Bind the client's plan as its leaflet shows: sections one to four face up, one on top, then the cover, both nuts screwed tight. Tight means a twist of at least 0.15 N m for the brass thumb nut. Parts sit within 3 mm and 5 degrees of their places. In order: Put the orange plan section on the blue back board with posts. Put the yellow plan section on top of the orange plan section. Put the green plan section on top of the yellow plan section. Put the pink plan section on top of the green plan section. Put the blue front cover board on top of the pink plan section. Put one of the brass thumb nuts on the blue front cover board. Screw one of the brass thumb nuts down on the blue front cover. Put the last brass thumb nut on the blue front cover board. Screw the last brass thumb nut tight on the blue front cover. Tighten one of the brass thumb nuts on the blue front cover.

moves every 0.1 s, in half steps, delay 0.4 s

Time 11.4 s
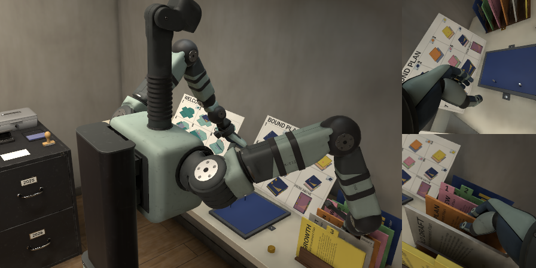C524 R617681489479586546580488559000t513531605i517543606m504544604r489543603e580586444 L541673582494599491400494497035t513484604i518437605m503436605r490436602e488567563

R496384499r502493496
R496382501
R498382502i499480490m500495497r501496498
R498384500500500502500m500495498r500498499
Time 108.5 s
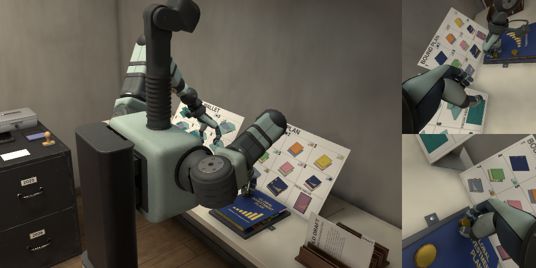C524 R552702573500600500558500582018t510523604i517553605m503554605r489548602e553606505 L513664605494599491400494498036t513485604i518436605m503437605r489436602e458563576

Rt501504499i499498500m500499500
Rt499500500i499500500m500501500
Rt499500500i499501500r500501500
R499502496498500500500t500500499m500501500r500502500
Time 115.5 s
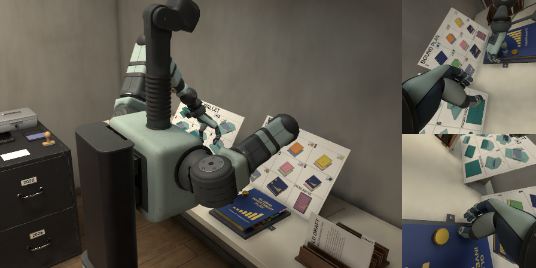C524 R543702569500600500496500600023t513522605i517557605m504557605r490559602e564605496 L513664605494599491400494498036t513485604i518436605m503437605r489436602e458563576

R515504494r499492499
R541504495498498498500r499491499
R567506499498496498500r499490498
R569508511498496500500r499489498
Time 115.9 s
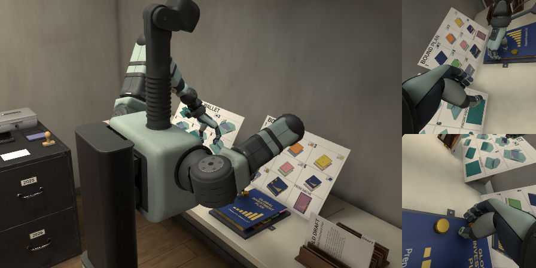C524 R545702568500600500494500600024t512521605i517557605m504557605r491564603e565604495 L513664605494599491400494498036t513485604i518436605m503437605r489436602e458563576

R552510521498496500500r499496499
R516510528498496500500r500503501
R472500530500494500500r500505501
R440496514500492500500
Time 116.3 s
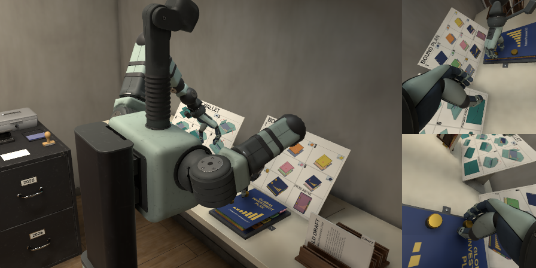C524 R552701570500600501491499600028t512521605i518560606m504563606r490556602e567605494 L513664605494599491400494498036t513485604i518436605m503437605r489436602e458563576

R428496494500492500500t501501500
R431496474500492502500t507506500
R459496462502494500500t507510499e509492491
R500498458500494500500t502503500e523496479
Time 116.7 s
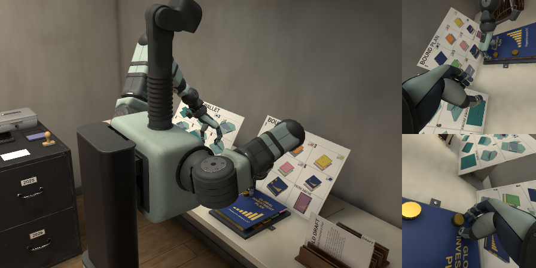C524 R554703575500600500487500599027t509518605i517557605m504558605r489557602e563608497 L514664605494599491400494498036t513485604i518436605m503437605r489436602e458563576

R533498466500492500500
R558498486500492500500t499499500
R572502506500494500500
R566506521498496500500r499494500
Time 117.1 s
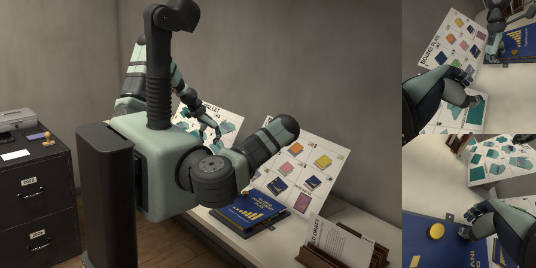C524 R542702570500600500482500598023t513522604i517557605m504557605r489558602e564605496 L513663605494599491400494498036t513485604i518436605m503437605r489436602e458563576

R548506533498496498500m499492498r500496500
R508502531500494498500r500499500
R465498523500492500500m500499500
R439496502500494500500
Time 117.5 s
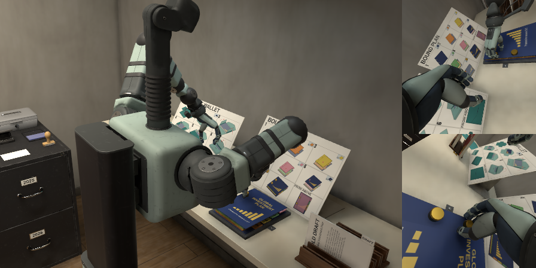C524 R552702570499600500475499597029t513521604i518560606m504564607r489560602e567607494 L512663605494599491400494498036t513485604i518436605m503437605r489436602e458563576

R430496482502494500500m500501500
R434496465502492502500t507505500
R463496459500492500500t506509500
R505500460500492500500t502503500
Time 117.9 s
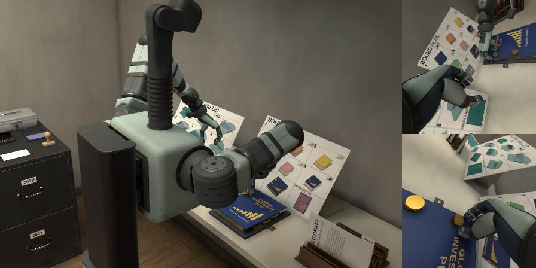C524 R553703575500600499471501596027t509518604i517557605m504557605r489558602e563608497 L514664605494599491400494498036t513485604i518436605m503437605r489436602e458563576

R538500473500494500500
R559500494500494500500t499499500
R571500516500494500500
R560504530498494500500
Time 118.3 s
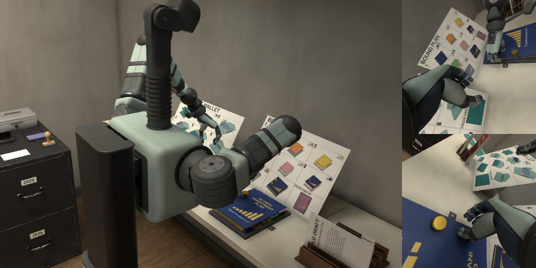C524 R543702569500600500466500594024t513521605i517557605m504558605r489558602e565605495 L513663605494599491400494498036t513485604i518436605m503437605r489436602e458563576

R541502540498496500500m499492498r500496499
R504500533500496498500r500499500
R463500517500494500500m500499500
R438498494500492500500r500501500e491500509
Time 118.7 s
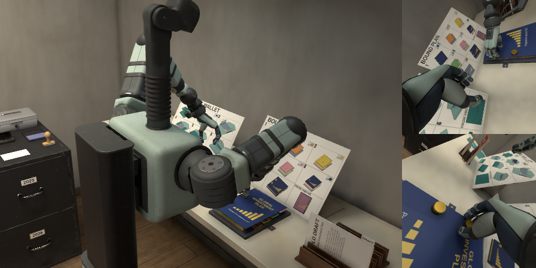C524 R552702570499600500460499592029t513521605i518561606m504564606r489559602e566608495 L512663605494599491400494498036t513485604i518436605m503437605r489436602e458563576

R431496472500492500500
R441496456502492500500t507506500
R468496451502492500500t507510499
R511498461500494500500t502503500
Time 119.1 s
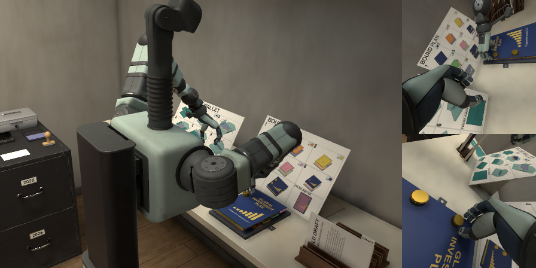C524 R553703575500600499457501590027t509518605i517557605m503558605r489558602e563610498 L514664605494599491400494498036t513485604i518436605m503437605r489436602e458563576

R541500479500494500500
R560500506500494500500t499499500
R567500527500494500500
R553506540498494500500r500495500
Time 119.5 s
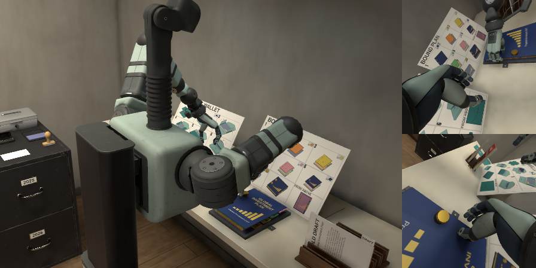C524 R543702567500600500452500588024t513522604i517557605m504558605r489558602e566605495 L513663605494599491400494498036t513485604i518436605m503437605r489436602e458563576

R533506541498494500500m499492498
R498504514500494500500r500499500
R466498485500494500500m500499500
R466496479m500501500r500501500
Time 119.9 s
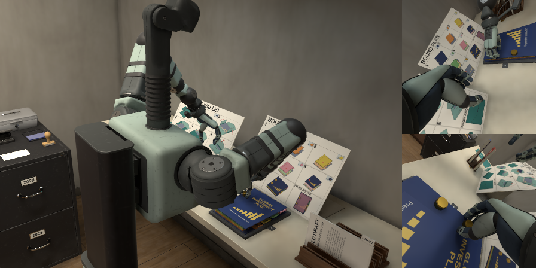C524 R553701570500600501447499585028t513521604i518561606m504563606r489559602e565610496 L512663605494599491400494498036t513485604i518436605m503437605r489436602e458563576

hold
hold
hold
hold
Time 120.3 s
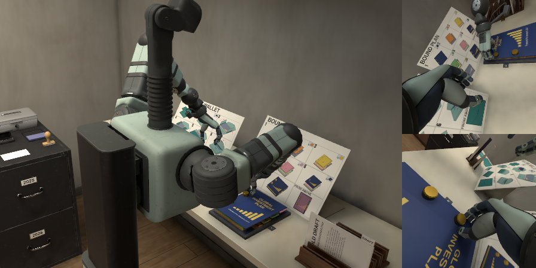C524 R552703572500600499443500582024t513521604i517557605m503557605r490558602e564610497 L513664605494599491400494498036t513485604i518436605m503437605r489436602e458563576

hold
L499498496
hold
Ri500498500m500499500r500498500
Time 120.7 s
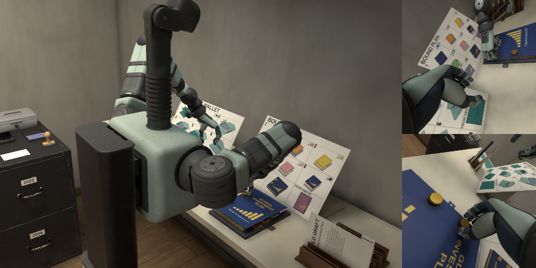C524 R552703572500600499443500582025t513520604i517557605m503558605r490558602e564610497 L513664605494599491400494498036t513485604i518436605m503437605r489436602e458563576

Ri500495500m500496500r500495500
R503498496
Ri500495500m500496500r500495500
Ri500499500m500496500r500495500
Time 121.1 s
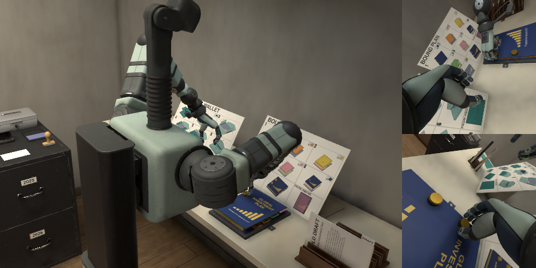C524 R552702572500600499443500582025t513520604i517557605m503558605r490558602e564610497 L513664605494599491400494498036t513485604i518436605m503437605r489436602e458563576

Rt500501500i500498499m500501500r500495500
Rt501512497i500492497m500498499
Rt502524492i500486495m500495497
R500498498502508500500t503530488i499482493m500491496
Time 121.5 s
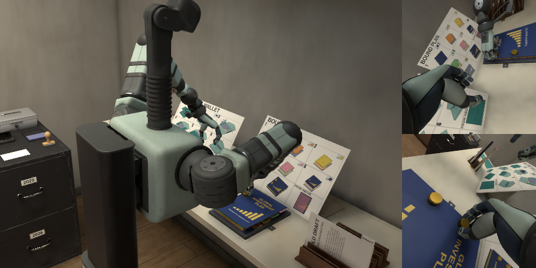C524 R552702572500600500443500582021t513520604i517554606m503554605r490553602e564610497 L513664605494599491400494498036t513485604i518436605m503437605r489436602e458563576

R500498498500546498500t502528489i499482493
R500496500500588498500i498481493m501490497r500499500
R500496500500610498500e498486500
R502496500500616498500t502527488
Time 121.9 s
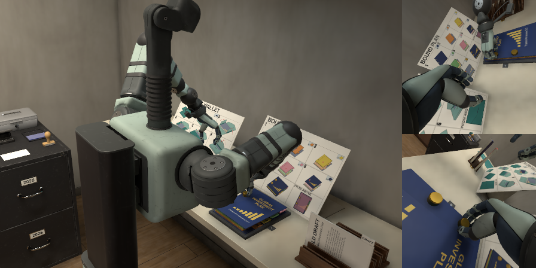C524 R552703571500600499444500583017t513524604i518553605m503554605r490549602e564610497 L513664605494599491400494498036t513485604i518436605m503437605r489436602e458563576

R504498499500616498500
R504496499500608498500t501524490i501483493m501491496
R505496497500570498500t500519493i501486495m501493497
hold
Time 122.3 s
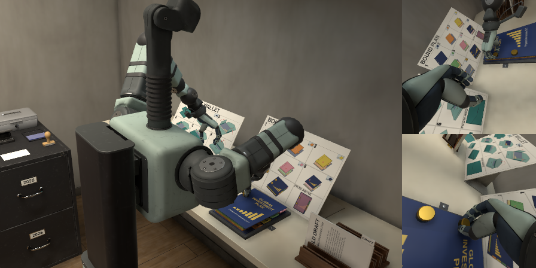C524 R551703572500600500503500600016t513524604i516553605m503554605r490548602e563607497 L513664605494599491400494498036t513485604i518436605m503437605r489436602e458563576

R503496494t503520493i499488496m500492497
Rt504523492i499487495m500491496
R501498496500500500500t504525490i499485494m500490496
hold
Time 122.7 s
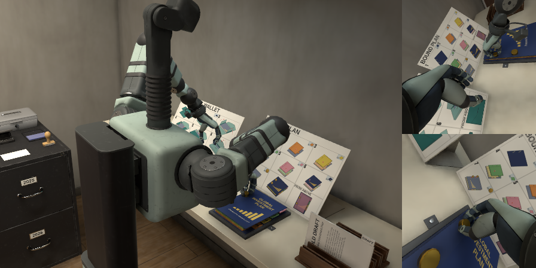C524 R551703573500600500560500580017t511524604i518551605m504554605r490548602e556609504 L513664605494599491400494498036t513485604i518436605m503437605r489436602e458563576

Rt504525490
hold
R500498498500500500500
hold
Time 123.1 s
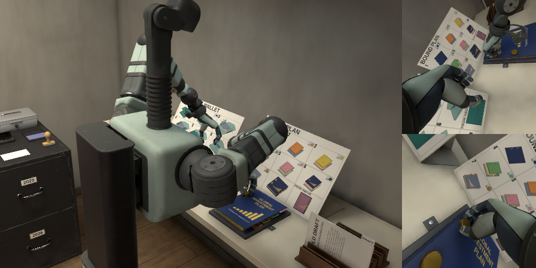C524 R551703573500600501561499579016t512524604i518551605m503554605r490548602e556610504 L513664605494599491400494498036t513485604i518436605m503437605r489436602e458563576

hold
R501498496
Rt505524491i499487495
Rt502512497i499493498m500495498
R503496494t500499500i499500500m500499500
R503496494498500500500i500501500m500501500r500501500
hold
R501498494t500500499i500500499m500501500r500502500
Rm500502500r500503500
Rt500498500i500502500m500503500r500504500
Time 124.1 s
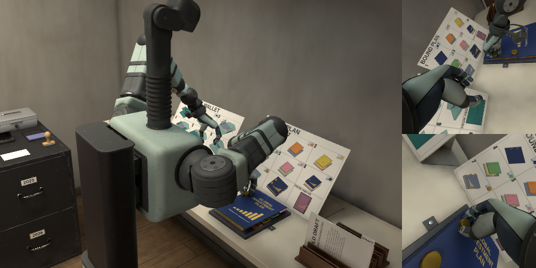C524 R552702573500600500561500580020t512521604i518553606m503555606r490548602e556609504 L513664605494599491400494498036t513485604i518436605m503437605r489436602e458563576

Rt500498500i500501500
Ri500501500m500501500
R499498496
R499498494
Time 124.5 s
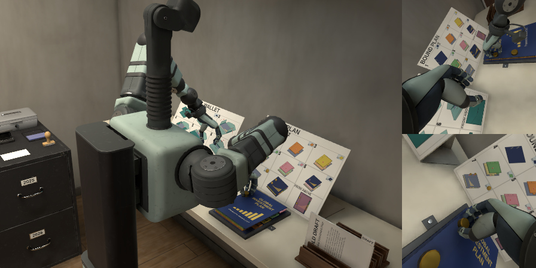C524 R552702572500600500561500579023t512521604i519555605m503557605r490551602e556609504 L513664605494599491400494498036t513485604i518436605m503437605r489436602e458563576

R499498494i500499500
R491498509500492500500
R477498533500482500500
R461498531500474502500i499500500r500501500
R451498505500472500500t501501501i499502500r500504500
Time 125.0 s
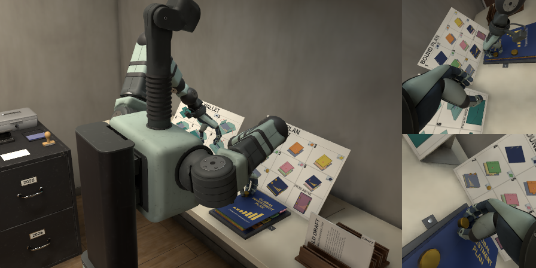C524 R552702572500600500561500579026t511519604i519557605m503558605r490553602e556609504 L513664605494599491400494498036t513485604i518436605m503437605r489436602e458563576

R465498473502470500500r500505500
R494498453502470500500
R531498450502472500500
R562500460500472500500r499499500
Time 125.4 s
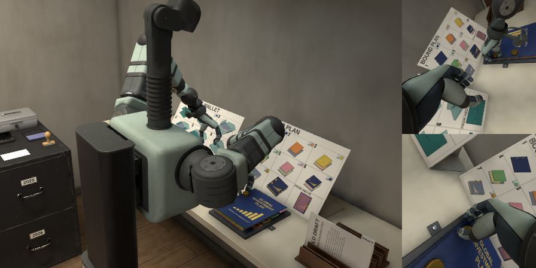C524 R547702577500600499549501587025t512519604i518556605m503558605r490553602e553609506 L513664605494599491400494498036t513485604i518436605m503437605r489436602e458563576

R584502479498474498500r498496499
R579508499496474499500r498492499
R542510518498474500500m499493499r500497499
R495504534498474500500
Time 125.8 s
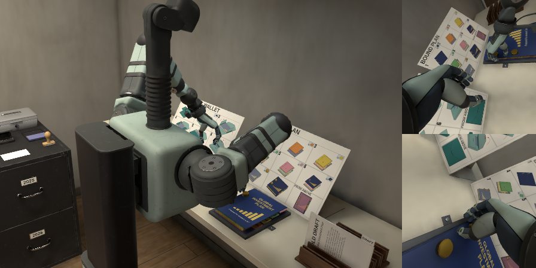C524 R544702570499600501529499596025t512520605i518557605m503558605r492564603e562604498 L512664605494599491400494498036t513485604i518436605m503437605r489436602e458563576

R456498530500472500500m500499500r500501500
R430498511500472500500
R427496486502472502500t504503500e495498503
R442494466502470502500t508509500e509494491
